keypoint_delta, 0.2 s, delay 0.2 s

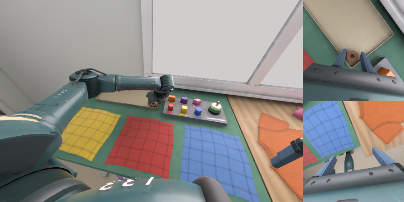R 356 289 83, 0 100 0, 91 0 -41, 110. L 11 440 498, -25 86 44, 87 0 49, 42. Base. Head 24 41. Camera 1254, 0 66 75, 100 0 0

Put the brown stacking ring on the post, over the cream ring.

L500504500501500500501500500 B500500500
